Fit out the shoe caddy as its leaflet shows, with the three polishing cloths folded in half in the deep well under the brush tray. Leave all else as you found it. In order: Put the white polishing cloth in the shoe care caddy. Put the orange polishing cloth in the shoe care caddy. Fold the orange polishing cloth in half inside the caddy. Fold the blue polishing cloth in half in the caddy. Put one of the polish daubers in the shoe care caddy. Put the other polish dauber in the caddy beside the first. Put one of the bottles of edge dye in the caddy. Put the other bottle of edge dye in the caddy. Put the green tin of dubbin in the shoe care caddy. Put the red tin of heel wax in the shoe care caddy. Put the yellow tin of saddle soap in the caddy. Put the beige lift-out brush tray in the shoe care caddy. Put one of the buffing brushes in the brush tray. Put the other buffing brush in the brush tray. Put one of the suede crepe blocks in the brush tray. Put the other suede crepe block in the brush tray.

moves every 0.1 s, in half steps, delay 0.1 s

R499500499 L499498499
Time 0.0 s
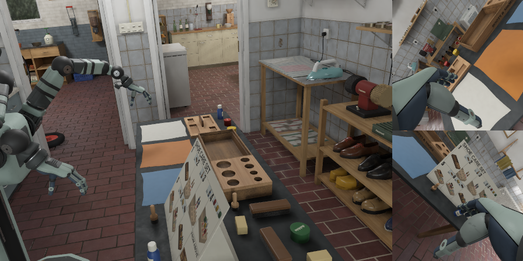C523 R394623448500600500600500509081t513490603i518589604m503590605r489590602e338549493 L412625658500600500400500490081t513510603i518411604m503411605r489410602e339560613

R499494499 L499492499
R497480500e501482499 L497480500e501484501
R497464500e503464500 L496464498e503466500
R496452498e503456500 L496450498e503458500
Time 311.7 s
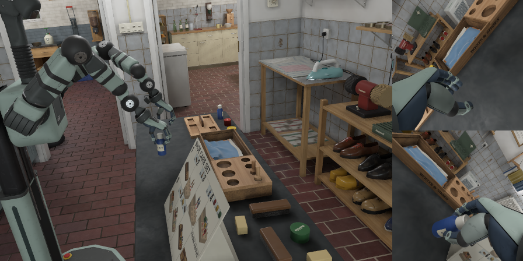C523 R452631542500600500600500502029t513518604i518559605m503559605r490553602e400530505 L449636607479598497403479484036t513485605i518437605m504436605r489436602e384550637

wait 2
R499500496
hold
R499498496
hold
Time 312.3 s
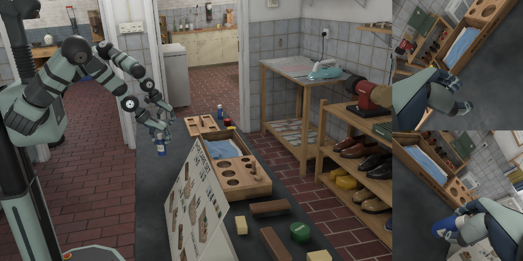C523 R452631542500600500600500502029t513518604i518559605m503559605r490553602e400531504 L449636607479598497403479484036t513485605i518437605m504436605r489436602e384550637

hold
hold
B503500499
B509500499
B517499498
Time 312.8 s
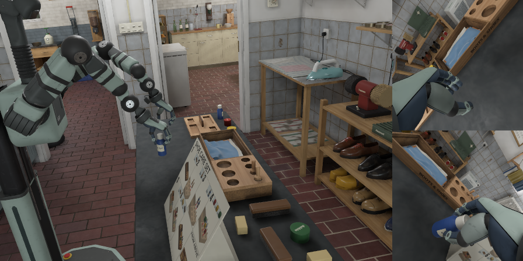C523 R453631541500600500600500501029t513518604i518559605m503559605r490553602e401531504 L449636607480598497403479484036t513485605i518437605m504436605r489436602e385550637

B524499497
B530498495
B535498495
B539498494
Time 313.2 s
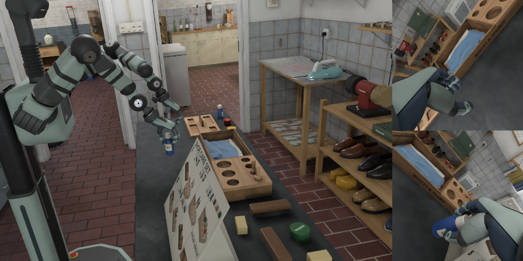C523 R463631541500600500600500500029t513518604i518559605m503559605r490553602e410531505 L460636607479598497403479485036t513485605i518437605m504436605r489436602e396550638

B543498494
B546498493
B550498493
B551498493
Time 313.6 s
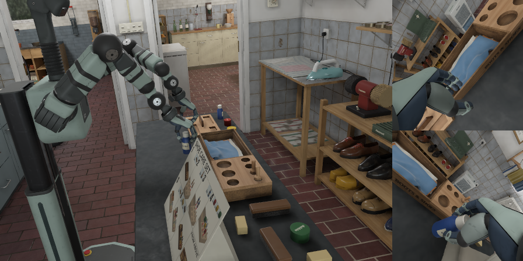C523 R481631541500600500600500499029t513518604i518559605m503559605r490553602e428531506 L479636607480598497403479487036t513485605i518437605m504436605r489436602e416550639

B552497493
B551497492
B550497492
B548498493
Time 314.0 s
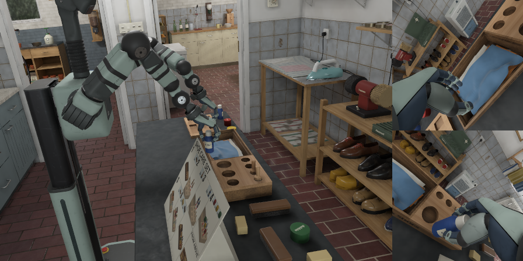C523 R504631541500600500600500496029t513518604i518559605m503559605r490553602e449531506 L504636607479598498403479489036t513485605i518437605m504436605r489436602e440550640

B546498494
B542498494
B538498494
B533499495
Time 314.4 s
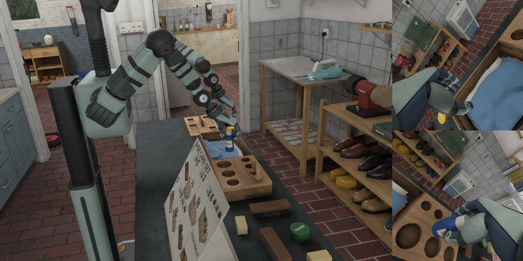C523 R524631540500600500600500494029t513518604i518559605m503559605r490553602e469530506 L525636606479598498403479491036t513485605i518437605m504436605r489436602e462550640

B527499496
B521499497
B514499498
B507500499
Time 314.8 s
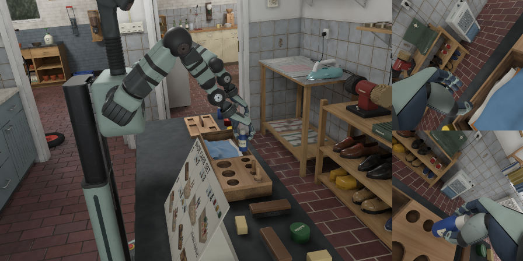C523 R536631539500600500600500493029t513518604i518559605m503559605r490553602e480530506 L538636605479598499403479493036t513485605i518437605m504436605r489436602e476550640

hold
hold
hold
hold
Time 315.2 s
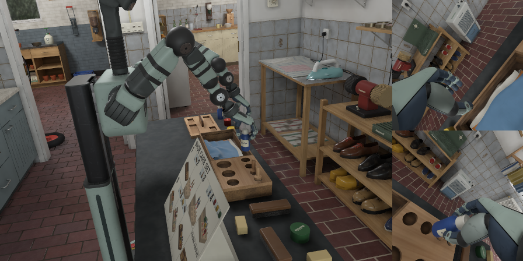C523 R537631539500600500600500493029t513518604i518559605m503559605r490553602e482530506 L540636605479598499402479493036t513485605i518437605m504436605r489436602e478550640

hold
R500500500
hold
hold
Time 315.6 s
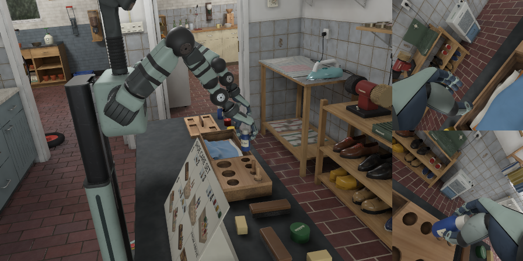C523 R537631539500600500600500493029t513518604i518559605m503559605r490553602e482531507 L540636605479598499402479493036t513485605i518437605m504436605r489436602e478550640

hold
hold
R500502500
R503506500
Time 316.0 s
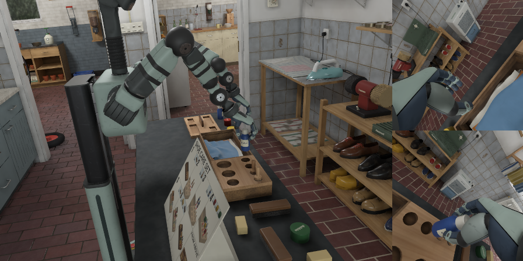C523 R537631539500600500600500493029t513518604i518559605m503559605r490553602e482531507 L540636605479598499402479493036t513485605i518437605m504436605r489436602e478550640

R504512502
R506518503499500499500
R508524503
R510526504
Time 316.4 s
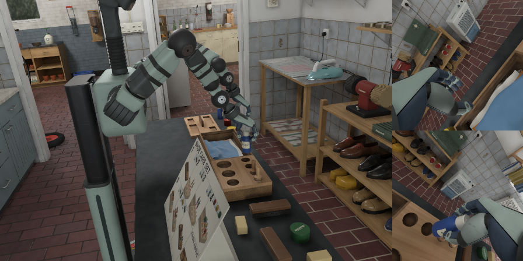C523 R538633539500600500600500493029t513518604i518559605m503559605r490553602e484533508 L540636605479598499402479493036t513485605i518437605m504436605r489436602e478550640

R508526503500500497500
R504526502
R501524499499500499500
R499522499
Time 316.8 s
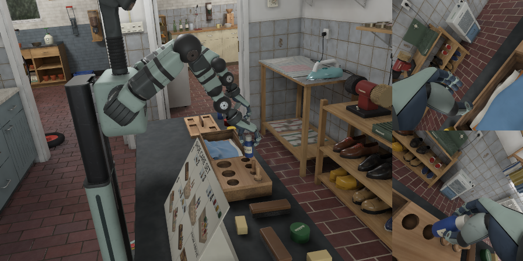C523 R541639540501600499600499493029t513518604i518559605m503559605r490553602e487537510 L540636605479598499402479493036t513485605i518437605m504436605r489436602e478550640

R499522499
R496522498
R497518500
R499514499
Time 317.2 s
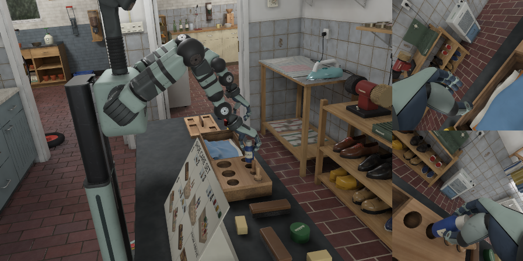C523 R541645540502600498600498493029t513518604i518559605m503559605r490553602e490541512 L540636605479598499402479493036t513485605i518437605m504436605r489436602e478550640

R499508499
R497504500
R497502500
hold
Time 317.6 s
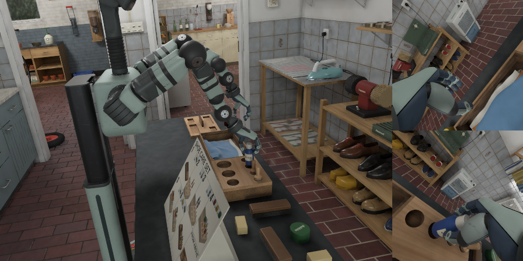C523 R541648540502600498600498493029t513518604i518559605m503559605r490553602e491543513 L540636605479598499402479493036t513485605i518437605m504436605r489436602e478550640

hold
R499500499
R499502499
R497506497
R497508497
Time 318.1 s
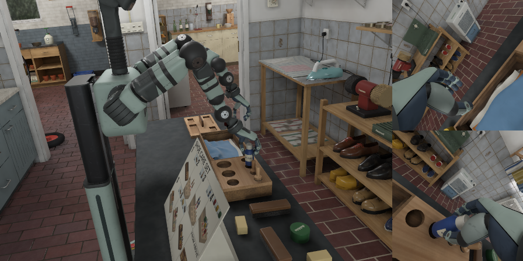C523 R541648540502600499600498493029t513518604i518559605m503559605r490553602e491543513 L540636605479598499402479493036t513485605i518437605m504436605r489436602e478550640

R497508500
R497508500
R497506500
R499506499
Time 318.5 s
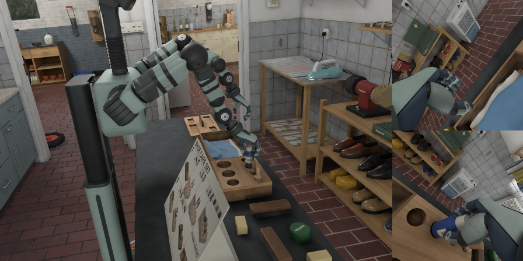C523 R541651540502600499600498493029t513518604i518559605m503559605r490553602e492545513 L540636605479598499402479493036t513485605i518437605m504436605r489436602e478550640

R499506499
R497508500
R497506500
R497506500
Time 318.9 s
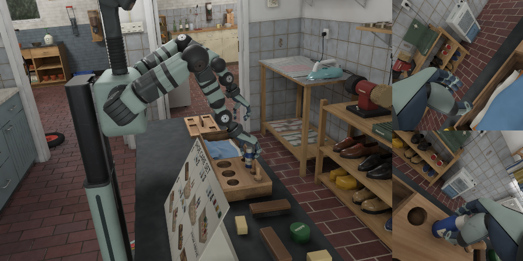C523 R541652540502600499600498493029t513518604i518559605m503559605r490553602e493546514 L540636605479598499402479493036t513485605i518437605m504436605r489436602e478550640

R497504500
R499502499
R499500499
hold
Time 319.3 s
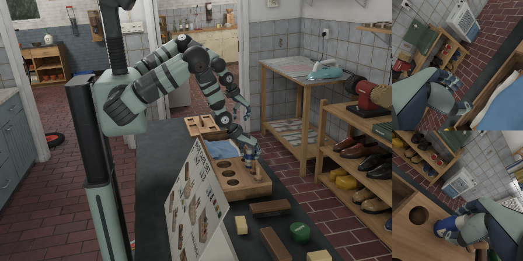C523 R541654540502600499600498493029t513518604i518559605m503559605r490553602e493547514 L540636605479598499402479493036t513485605i518437605m504436605r489436602e478550640

hold
Rt501509499i499495499m500497499
Rt499500500i500499500m500499500
Rt500499500i500501500m500501500r500501500
hold
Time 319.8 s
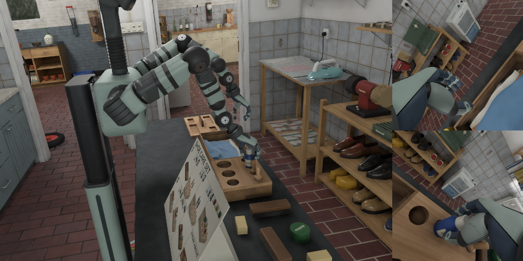C523 R541654540502600499600498493030t513516605i518559606m503559605r490553602e493547514 L540636605479598499402479493036t513485605i518437605m504436605r489436602e478550640

Rt500500499i500501500m500501500r500502500
Ri500501500m500501500r500502500
Rt500496500i500506500m500506500r500506500
Rt500491501i500509500m500509500r500512500
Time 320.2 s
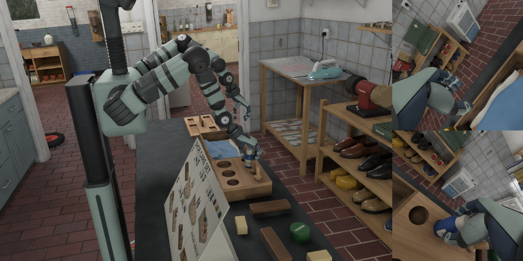C523 R541654540502600499600498493034t513515604i518561606m503561606r489555602e493547514 L540636605479598499402479493036t513485605i518437605m504436605r489436602e478550640

Rt500490501i500511500m500511500r500517500
Rt500494500
Ri499504500
hold
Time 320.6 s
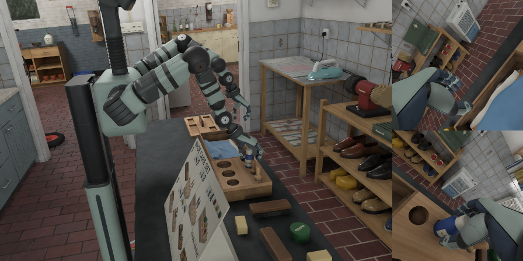C523 R541654540502600499600498493053t512506605i518572606m503572606r489571602e493547514 L540636605479598499402479493036t513485605i518437605m504436605r489436602e478550640

hold
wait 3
R497494500
R497488500
R497478500
